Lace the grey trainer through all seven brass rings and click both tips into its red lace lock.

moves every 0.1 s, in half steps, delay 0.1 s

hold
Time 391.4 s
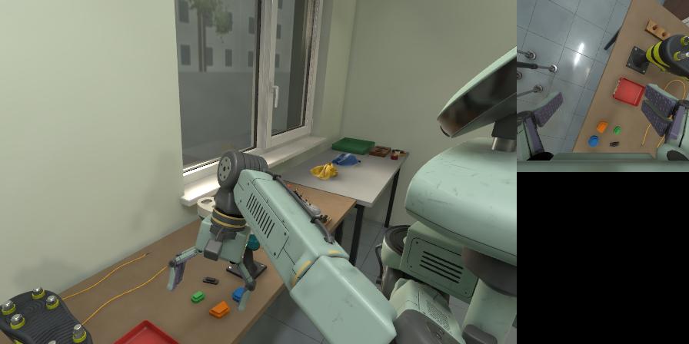C519 R480598363476596483404479520120e538561297

Re490514499
Re477532497
Re468546498
Re472540500
hold
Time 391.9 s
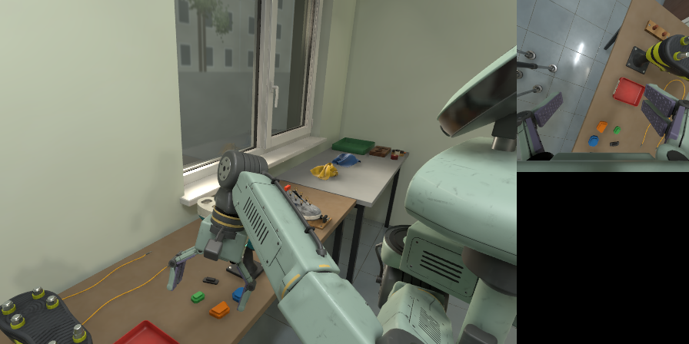C519 R480598363476596483404479520120e533569297

hold
hold
B501502500
B503509500
B506519500
B508529500
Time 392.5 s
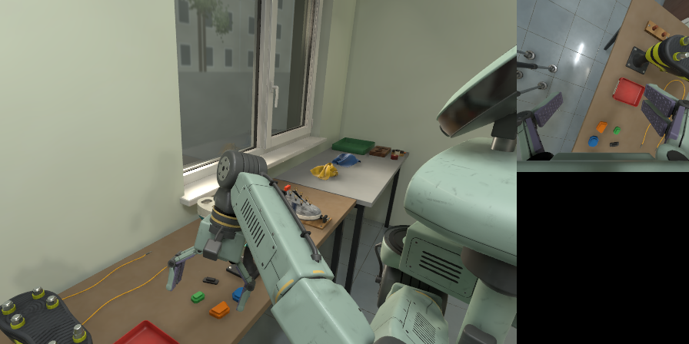C519 R478598362476595483404479520120e530569296

B510534501
B511534501
B510531500
B508525500
B505516500
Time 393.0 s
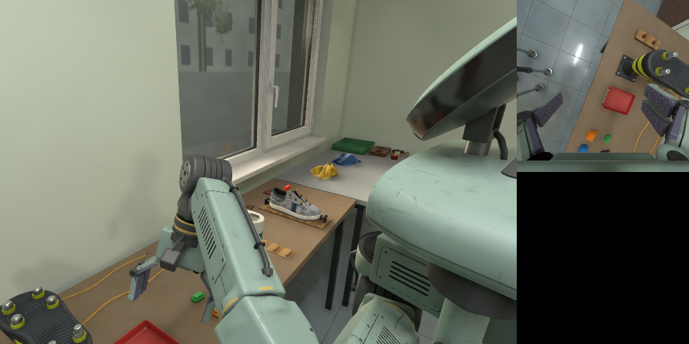C519 R462598355476596483404479519120e514569288

hold
hold
hold
hold
hold
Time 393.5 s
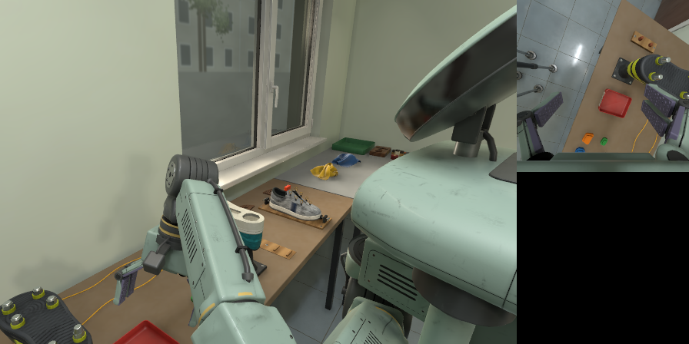C519 R460598354476596483404479519120e513569288

hold
hold
R499498503
R493490509502502503500
R486480520506506506500
R480466533511508510500e478508511
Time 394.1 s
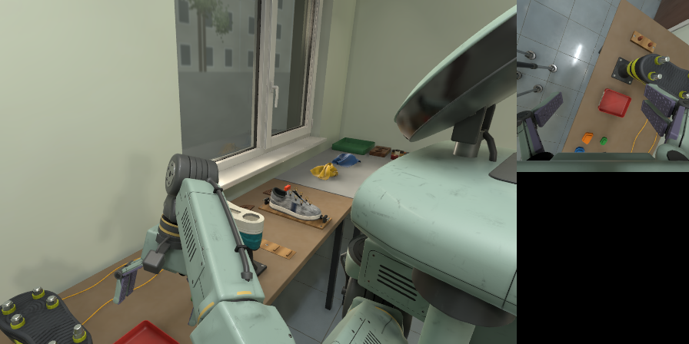C519 R459597355474595484405478520120e512569288

R472452547514512515500e469508519
R468438559518514517500e462508523
R467424569521518520500e458508527
R469410577526520524500e452510536
R473396584532522525500e449512540
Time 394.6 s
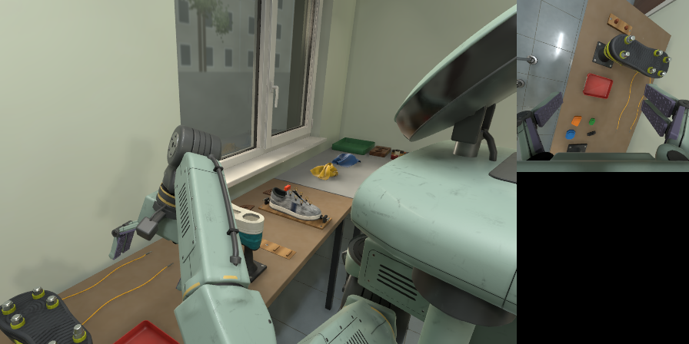C519 R452581369460592503412461527120e502571295

R477382586536524525500e444514547
R483368587541528525500e441516554
R488360584545528524500e439518562
R494354576549528524500e439520569
R499350564553530522500e438524579
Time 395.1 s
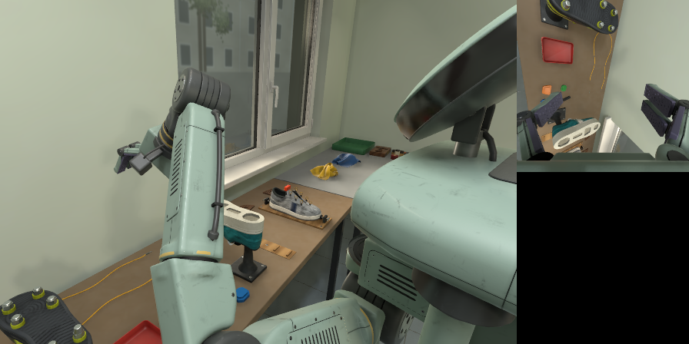C519 R447549391448574542429435527120e487574310

R500348554558532519500e440524587
R497356537559530513500e445528591
R491364524563530508500e449528598
R481382511562530502500e456532601
R465398505563530497500e460534613
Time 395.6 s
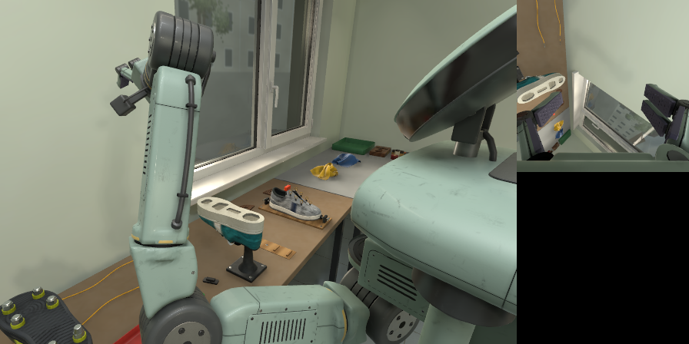C519 R447512401459535584442419506120e474580334

R449416500563530492500e467530616
R433436501562528486500e476532619
R420456504561526484500e484528617
R412472509558524484500e494526614
R406480515556522485500e500512609
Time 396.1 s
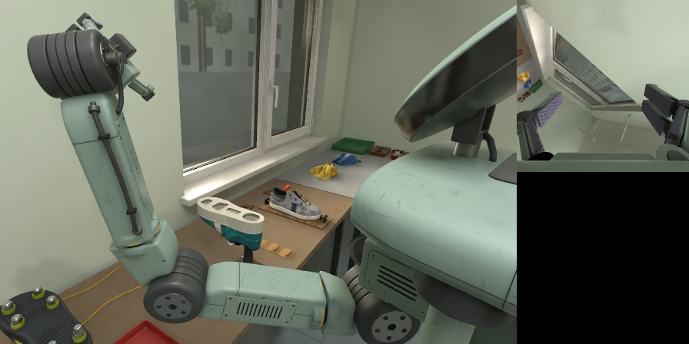C519 R431495402484489598432429481120e469586363

R406488522550518486500e510504602
R406496531546512487500e515496594
R413504541543510486500e517492586
R420510553538508486500e519492577
R430516563532506488500e521490569
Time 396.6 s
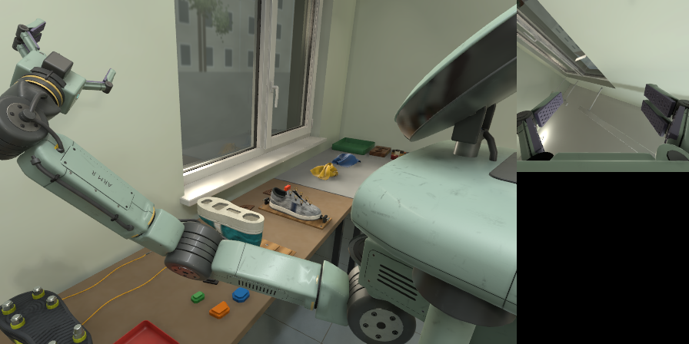C519 R409494410495451587420450467120e473585385

R441520573527506486500e522492564
R451526581524508486500e524494560
R463524583520508486500e523492554
R473524579515506486500e519494547
R481522577512506488500e520494541
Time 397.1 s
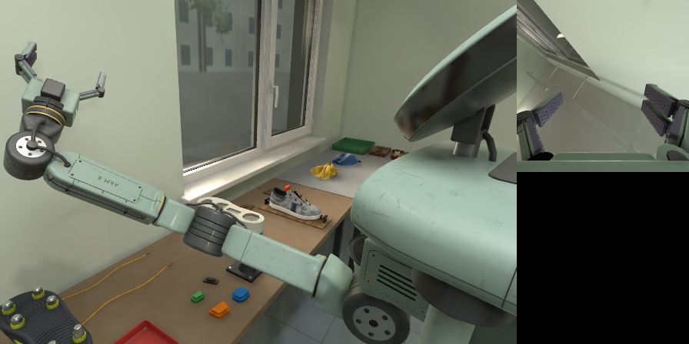C519 R396499429494435575412467465120e478582399

R488518566509506492500e519492531
R494514552506504494500
R497510537504502495500
R499508522
R499502510
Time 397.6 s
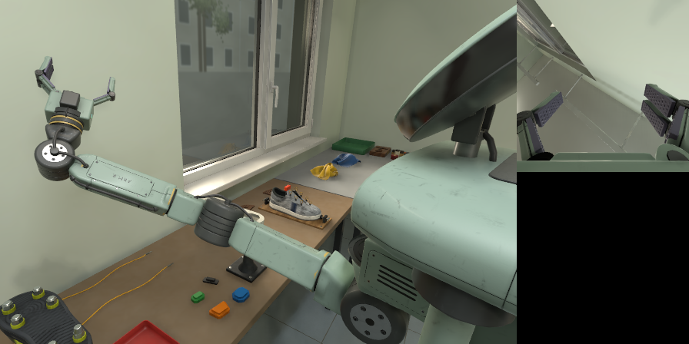C519 R394503443493430571409475466120e481582405

R501500502
hold
hold
hold
R497498499502500499500
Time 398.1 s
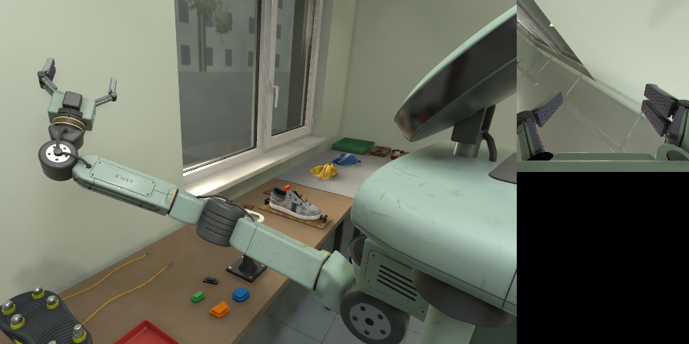C519 R394504444493430571409475466120e481582405

R496494498503498498500
R492488495505496497500
R487480494509492495500
R482474490515486493500
R478470487518482491500
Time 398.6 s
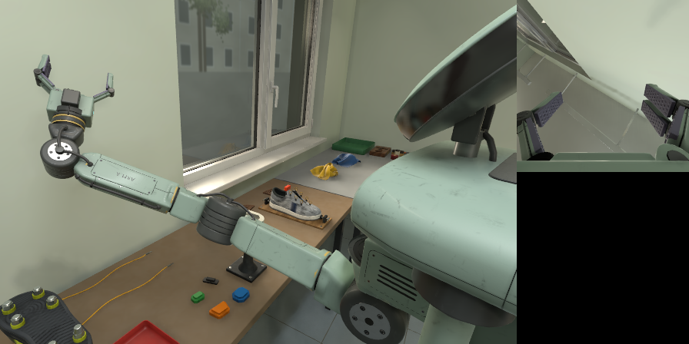C519 R391500443487426566411480460120e482581407

R474468483521480488500
R468464475524478486500
R467466468527476483500e518498526
R466470462530474480500e521500532
R462480460531472474500e527496537
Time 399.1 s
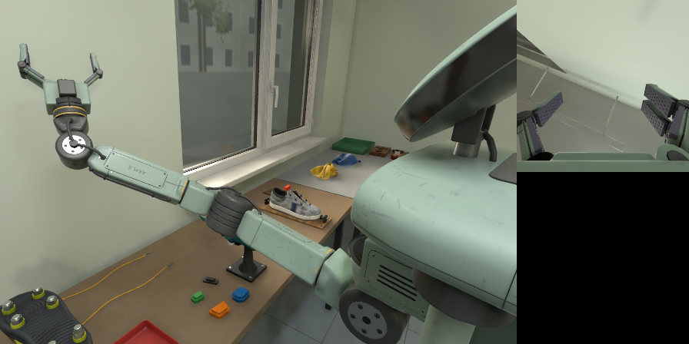C519 R383492436465418544419502441120e487580413

R462486453532472471500e529494536
R462500448533472466500e533494539
R460514445535470461500e538496540
R464532447534472456500e539492542
R470548450533474454500e538488540
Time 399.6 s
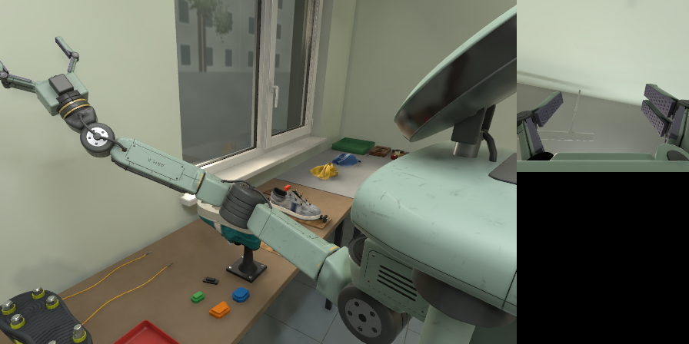C519 R373493423433426509443543430120e495578422

R475566454535476449500e543490540
R482586462534480444500
R492600475530484442500
R502614485528488439500e547490535
R513624499527492437500e545494531
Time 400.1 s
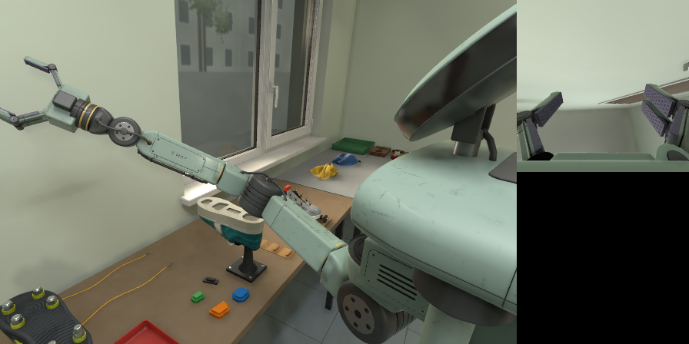C519 R369516415407468481485579440120e507575432

R525632515526498435500e545494529
R540638527525502433500e549490527
R554636540522506435500e548490525
R566636551521510434500e548492522
R578630560519512435500e545490520
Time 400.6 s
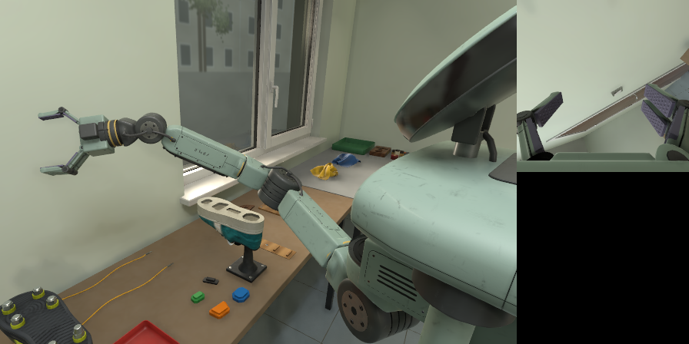C519 R381550423405527483531584456120e520573439

R589618566517516439500e541492517
R595604569517518443500e542490515
R601594570516522446500e538490512
R601580567514522450500e534488510
R602568565513522452500e530490508
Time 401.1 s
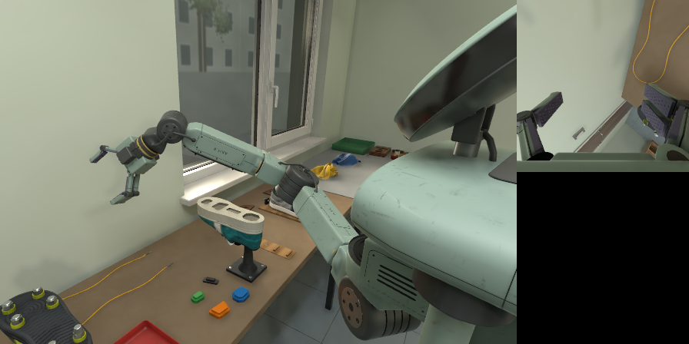C519 R405576440428569505561567459120e531572443

R600556561513522455500e529490506
R594544551510522462500e524490504
R581532542508520467500e523492503
R571526537509516472500e515496502
R561520531507514477500e513494502
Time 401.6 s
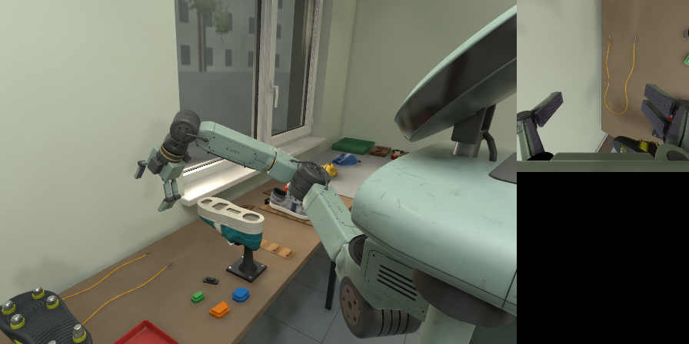C519 R429587453455587522572550451120e539571445

R547514523506512482500e510494501
R533508513503508486500e509494499
R518504506e502496499
R507502503
hold
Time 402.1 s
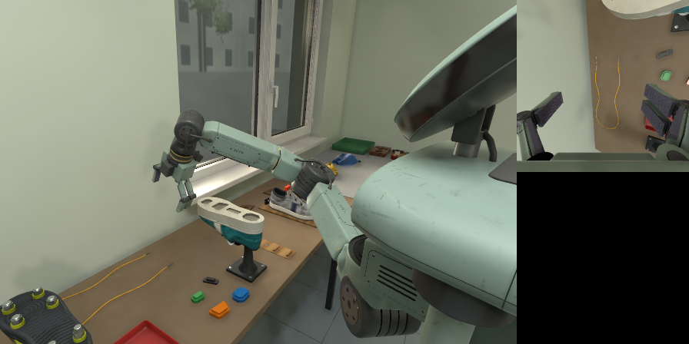C519 R437589457465590527573544448120e541570445

hold
hold
R495512503498500497460
R491528508495500491460
R481556516488500484460
R472582524482500478460
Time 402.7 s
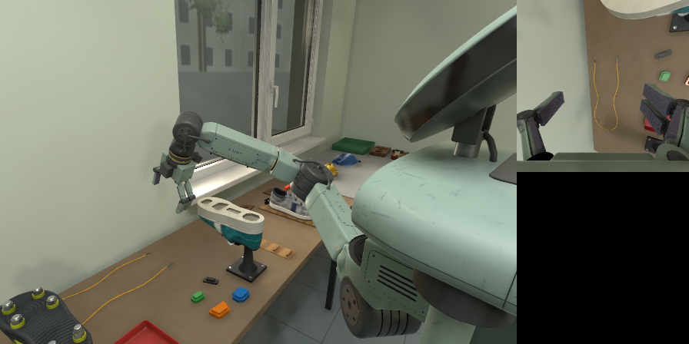C519 R436593458469592525575540447111e537571445

R463606532478500471460
R461620535477500470460
R463624532478502471460
R468620529482502474460
R477616521487500482460
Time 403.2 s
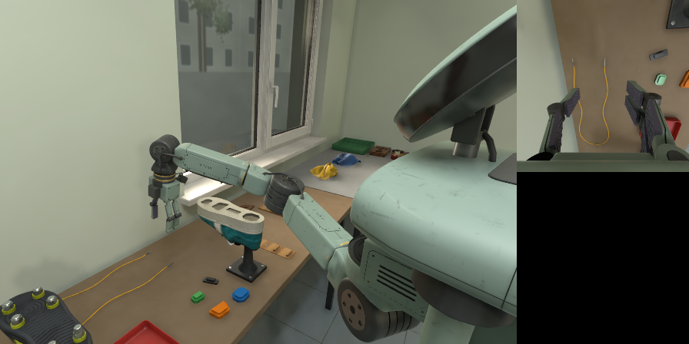C519 R427621466493600505581509442066e513582437

R486610511494500490460
R494600506498500497468
R498584504
R499564503
R500540500
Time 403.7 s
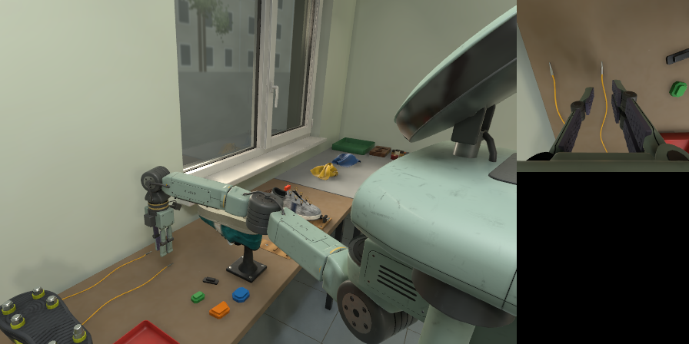C519 R424647468500600500581500442021e508593435

R500524500
R500514500
R500508500
R500504500
R500504500
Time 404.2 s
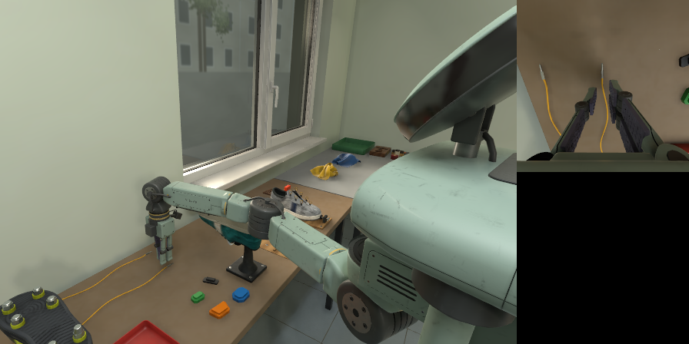C519 R424652468500600500581500442020e509595436

hold
hold
hold
R501510502500498500497
R502520503500494500500
R502536503500490500500
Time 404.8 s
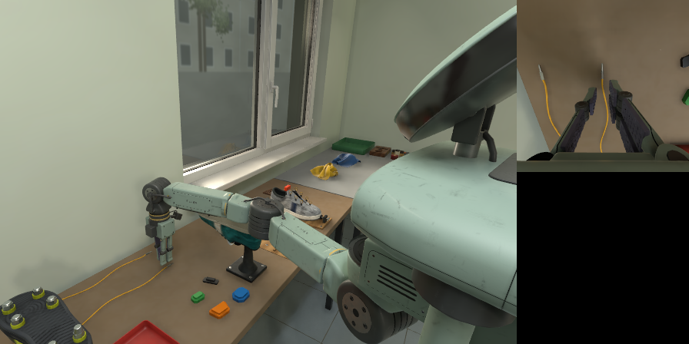C519 R424653468500600500582500443019e509597436

R502542503500488500500
R502538503500490500500
R501526502
R500514500
R500506500500500500483
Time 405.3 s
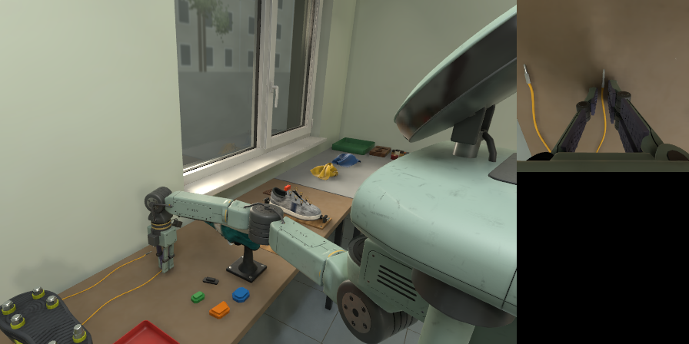C519 R425661469500600500586500449017e509600436

R500508500
R500510500
hold
hold
hold
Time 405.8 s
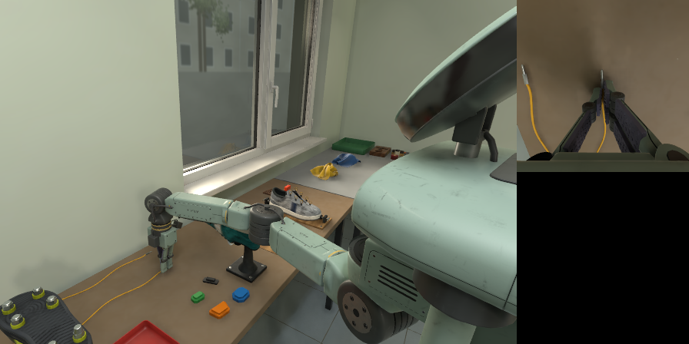C519 R425662469500600500586500449003e509600436

hold
hold
R500502500500500500510
R500498500500500500508
R500498500
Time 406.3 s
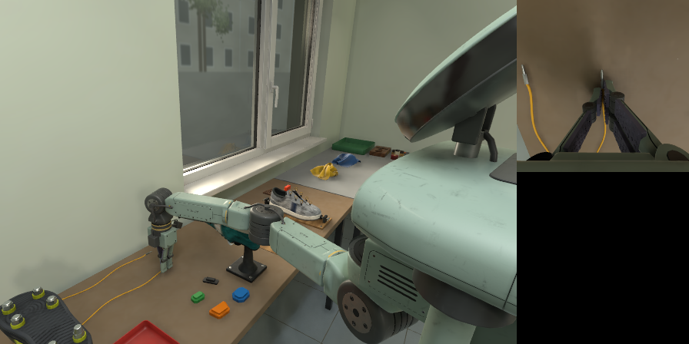C519 R425662469500600500586500449006e509600436

hold
hold
R499504498500500500489
R499506498
hold
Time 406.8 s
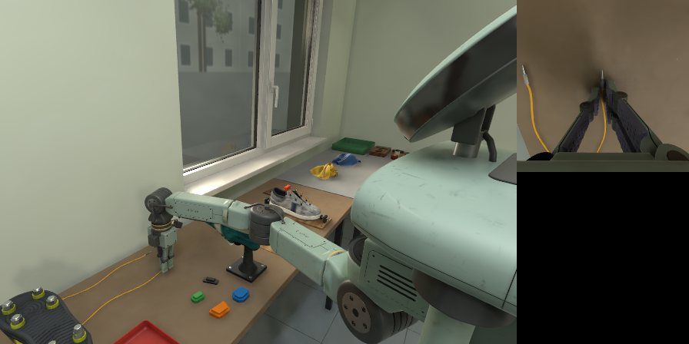C519 R425662469500600500586500449005e509600436

R500506500
hold
hold
hold
hold
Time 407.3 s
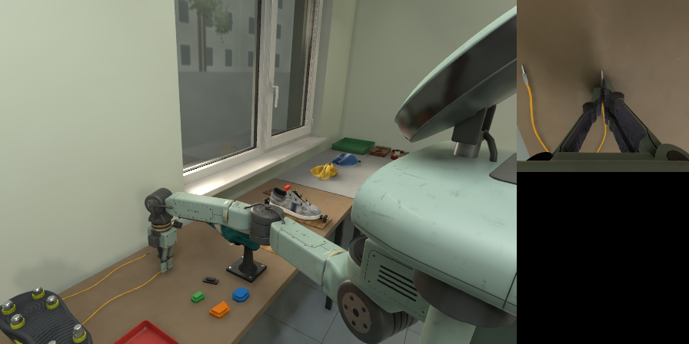C519 R425662469500600500586500449003e509600436

hold
hold
R500502500500500500518
R500498500
hold
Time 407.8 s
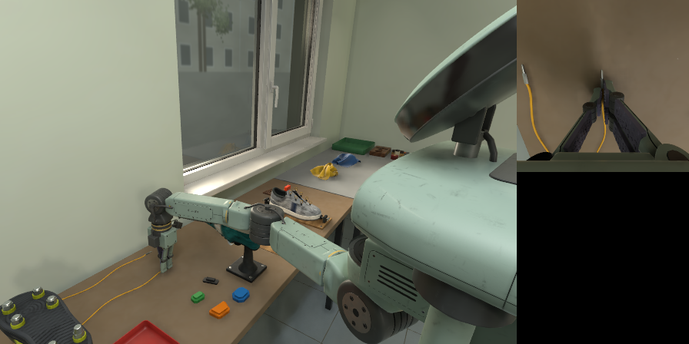C519 R425662469500600500586500449006e510600436

R502496499
R501490497
R498484497
R496482498
R498486497
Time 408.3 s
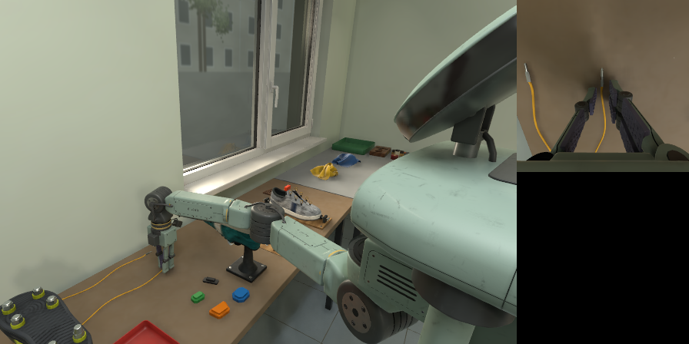C519 R425659468500600500586500449021e510599437

R499490498
R500494500
R500496500
hold
R500498500
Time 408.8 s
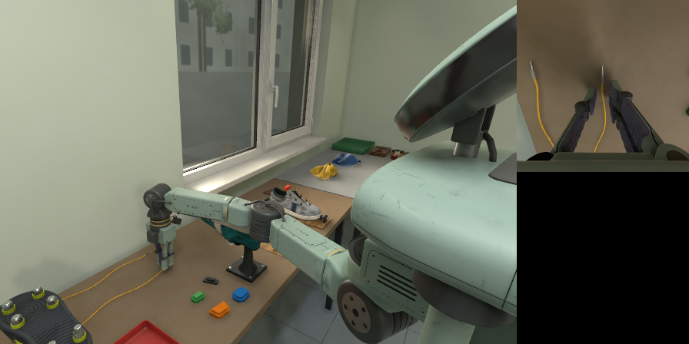C519 R425657468500600500586500449021e509598436

hold
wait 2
R501510502500500500495
R500520504500498500500
R500526504
R501524502
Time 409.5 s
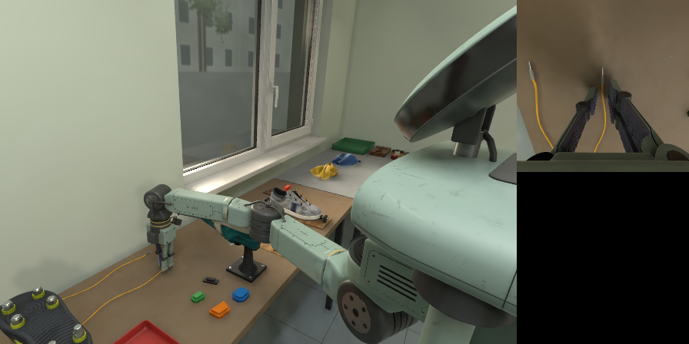C519 R425660469500600500586500449016e509599436

R500516500
R500506500500498500484
R500508500
R498510501500500500500
hold
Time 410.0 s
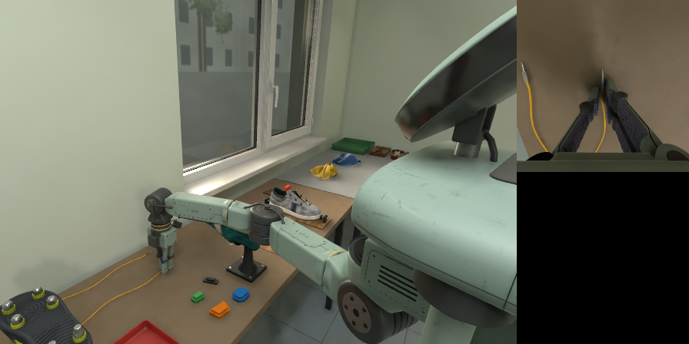C519 R425662469500600500587500450003e509600436

hold
hold
hold
hold
hold
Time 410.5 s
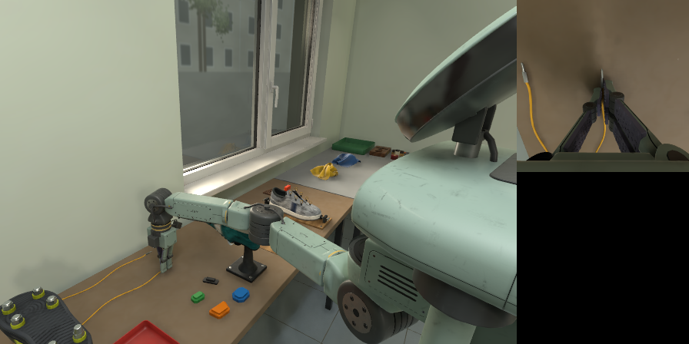C519 R425662469500600500586500450003e509600436

hold
R500502500500500500518
R500498500
hold
R502498499
R501492497
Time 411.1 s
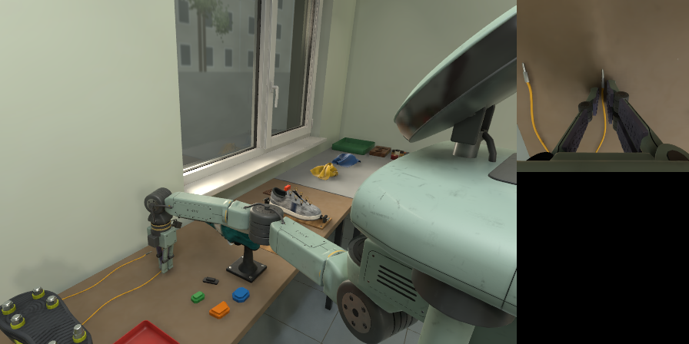C519 R425661469500600500586500450020e509600436

R498484497
R496480498
R498484497
R499490498
R499494498
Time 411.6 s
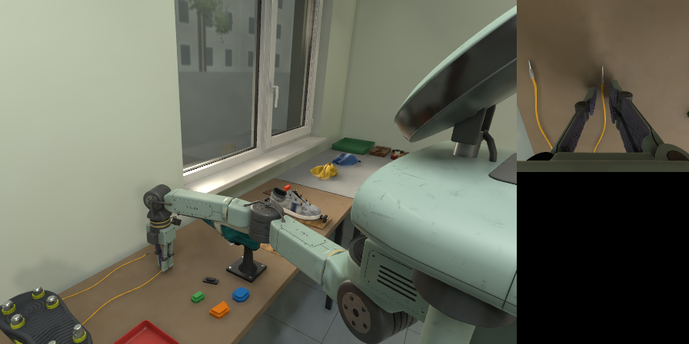C519 R424658468500600500586500450021e509598436

hold
R500498500
hold
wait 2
R502510503500498500496
R503520505500494500500
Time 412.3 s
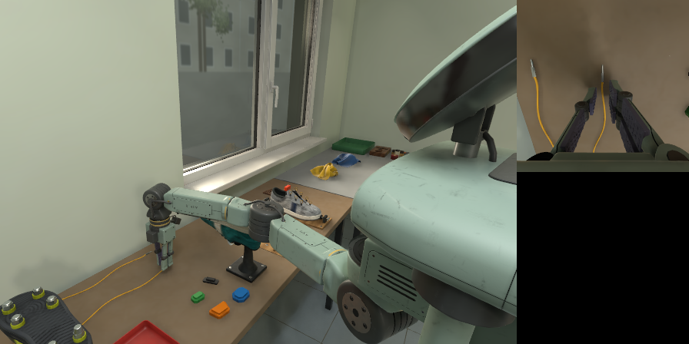C519 R424657468500600500587500450021e509598436

R503526505
R501524502500496500500
R500514500
R500506500500500500483
R498508501
